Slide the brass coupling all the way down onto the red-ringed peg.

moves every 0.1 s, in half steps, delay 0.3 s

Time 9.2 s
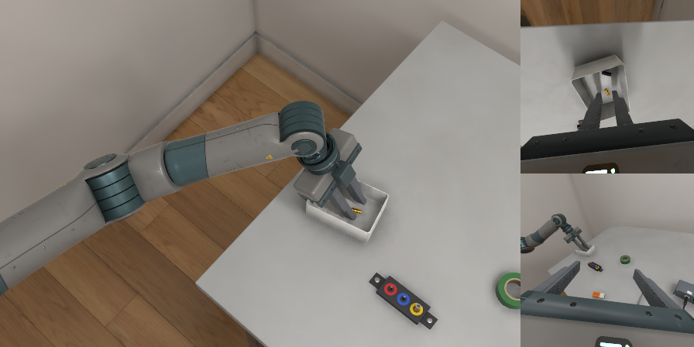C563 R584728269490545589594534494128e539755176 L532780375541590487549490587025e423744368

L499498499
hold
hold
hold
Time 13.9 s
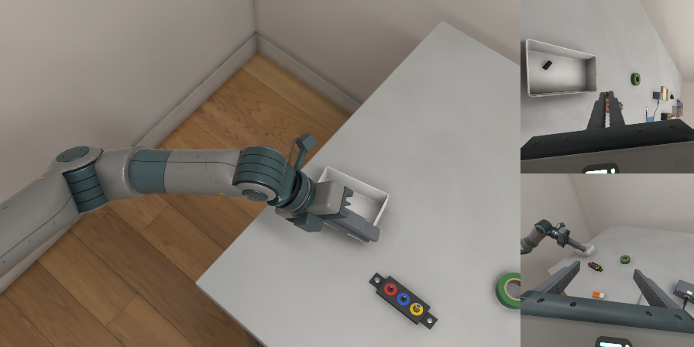C563 R584728269490545589594534494128e539755176 L538767353572568489561430463008e409746376

L516514455574558474500
L514518454574556477500
L514520457571550477500
L513516461566544479500
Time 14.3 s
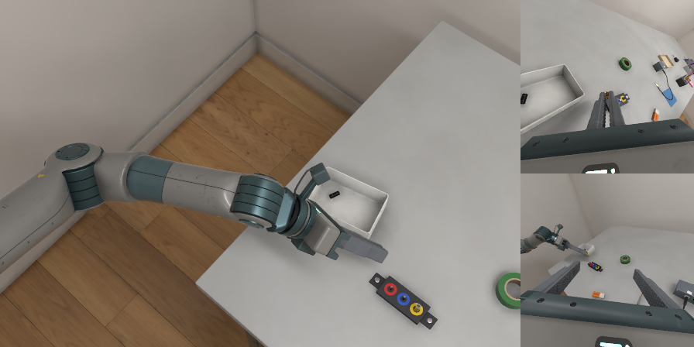C563 R584727269490545589594534494128e539755176 L541769345578562490529450419008e409744377

L508512468553534483500
L505508476536526488500
L502504487520514492500
L500500494509506497500
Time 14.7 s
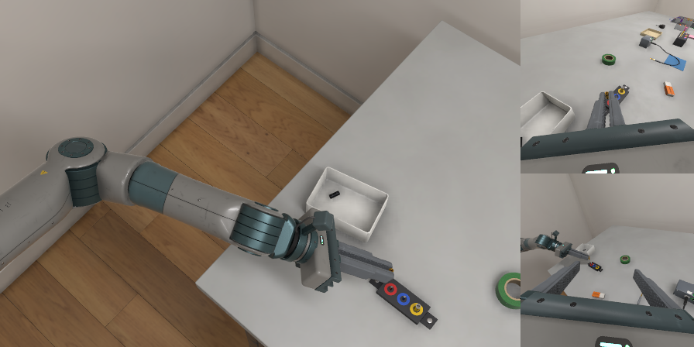C563 R584728269490545589594534493128e539755176 L544773338583555491498487401008e410742378

hold
hold
hold
hold
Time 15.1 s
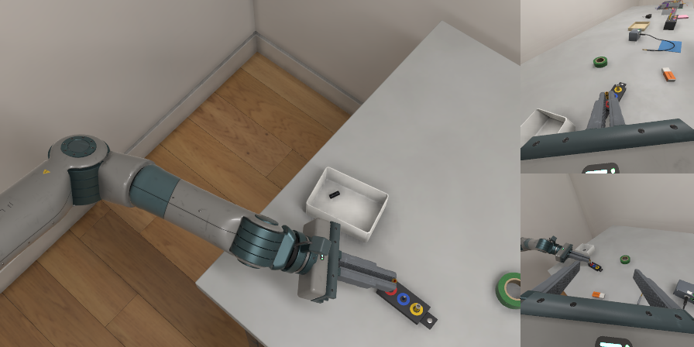C563 R584728269490545589594534493128e539755176 L545774336584553490489500401008e411741378

hold
L497500500
L497504500
L497508500
L497510500
L497508500
L497506500
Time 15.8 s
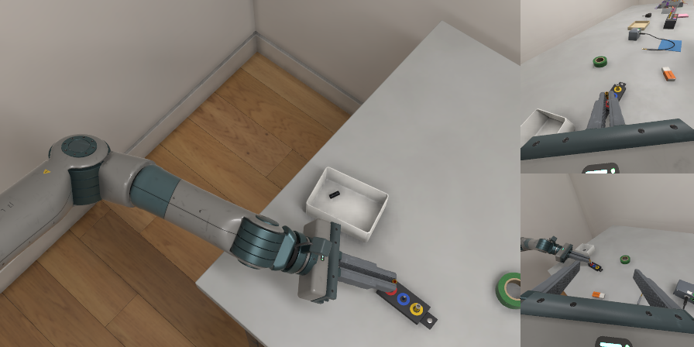C563 R584728269490545589594534494128e539755176 L545774336584553490489500401008e411742378

L497504500
L499506499
L499506499
L499506499
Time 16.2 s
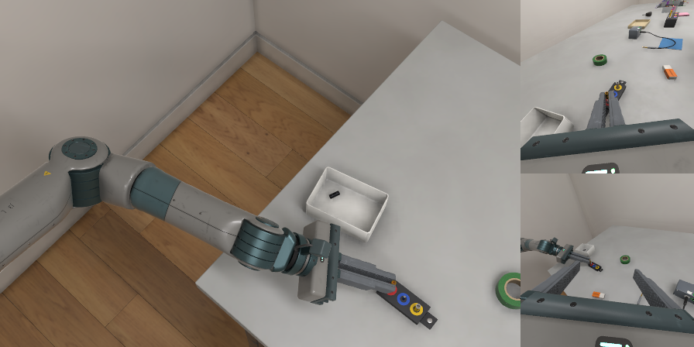C563 R584728269490545589594534494128e539755176 L545776336584553490489500401008e410743377

L497508500
L497512500500500500500
L497514500
L497510500
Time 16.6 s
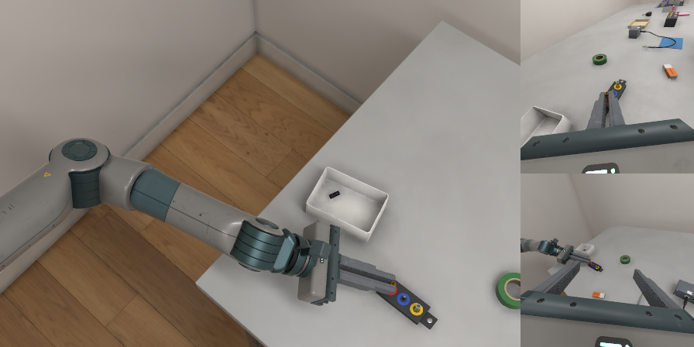C563 R584727269490545589594534494128e539755176 L545777336585553490489500401008e410744377

L497508500
L499508499
hold
L499502499
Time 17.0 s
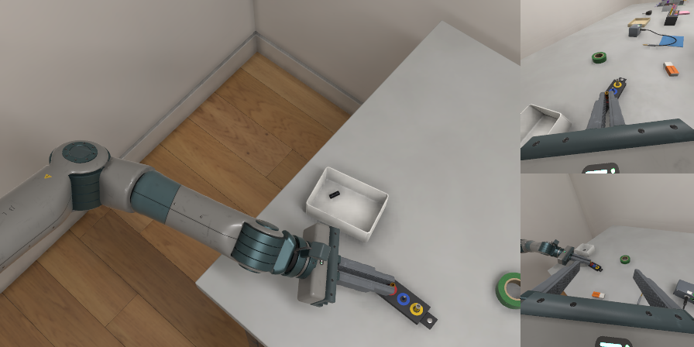C563 R584728269490545589594534493128e539755176 L545780336584553490489500401008e410745376

hold
hold
L497498500500500500516
L497496500
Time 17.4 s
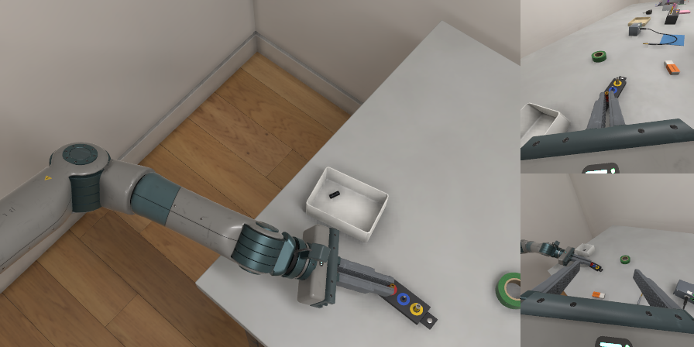C563 R584727269490545589594534494128e539755176 L545781336585553491489500401008e410746376

L493490501
L489480500500500500509
L480464502
L472448502500500500511
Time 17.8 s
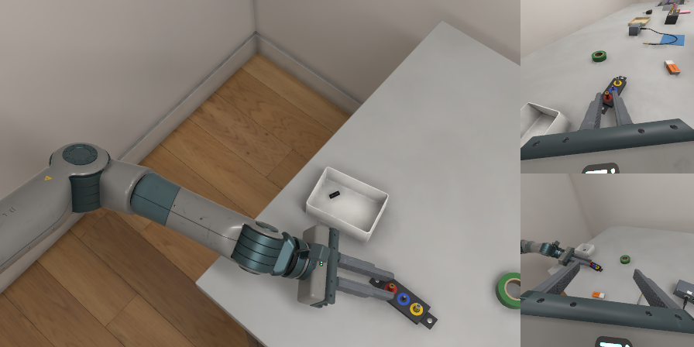C563 R584728269490545589594534493128e539755176 L545780336585553490489500401024e409745376

L465422503
L460402504500500500506e483452532
L459388503
L460388502
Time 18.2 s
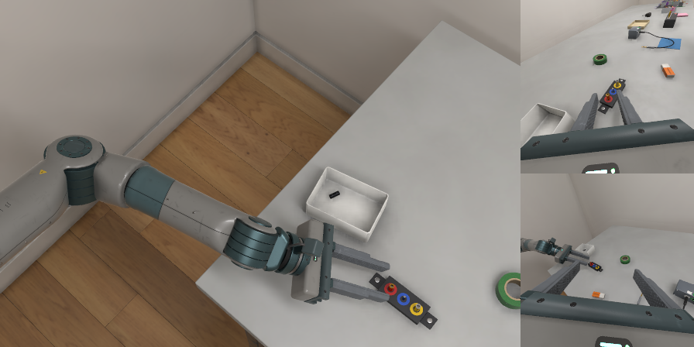C563 R584728269490545589594534494128e539755176 L541772337585553491489500401044e407741380

L466406502
L476430501
L484460501
hold
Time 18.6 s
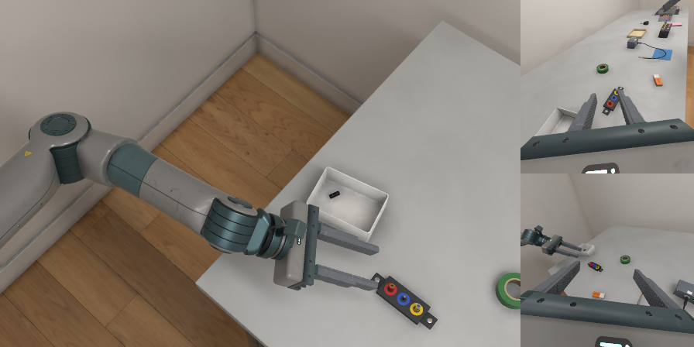C563 R584727269490545589594534494128e539755176 L534754337585553491489500401050e404731385

hold
hold
hold
hold
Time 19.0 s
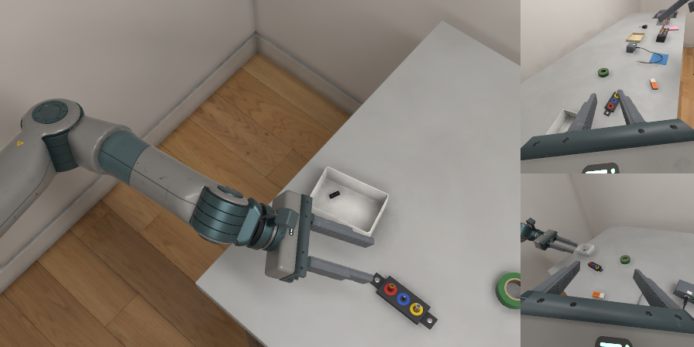C563 R584728269490545589594534494128e539755176 L533749337584553491489500401050e404728387

hold
hold
hold
hold
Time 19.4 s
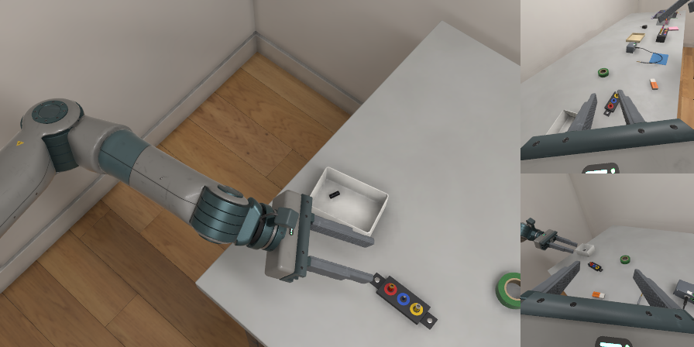C563 R584728269490545589594534494128e539755176 L533749337584553491489500401050e404728387

hold
hold
hold
hold
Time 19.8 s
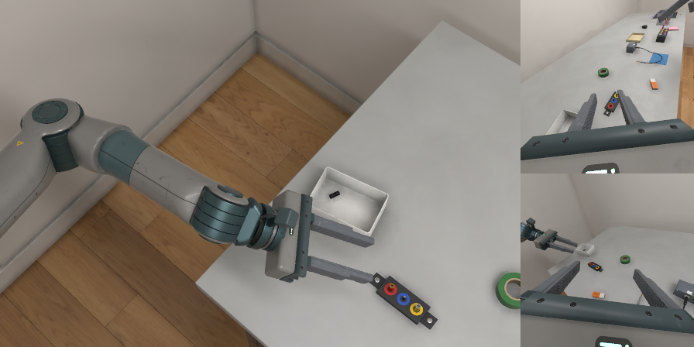C563 R584728269490545589594534494128e539755176 L533749337584553491489500401050e404728387

done
